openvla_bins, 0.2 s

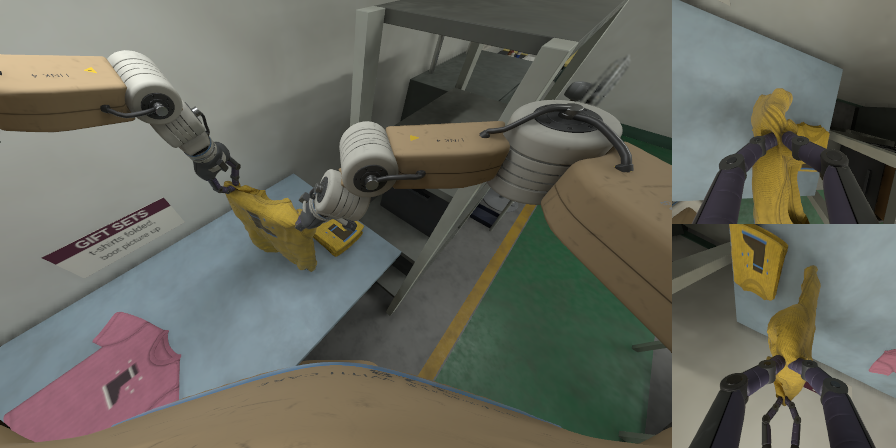R -79 -24 557, -38 8 92, -46 85 -26, 0, tips 0 -6 147, 0 10 148. L -286 -112 625, -1 29 96, 46 -85 26, 0, tips 0 5 146, 0 -11 148. Base. Head 0 52. Camera 814, 0 -61 -79

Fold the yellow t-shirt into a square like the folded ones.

118 151 128 127 127 129 0 128 128 128 128 128 128 118 152 128 126 127 129 1 128 128 128 128 128 128 128 128 128 128 128
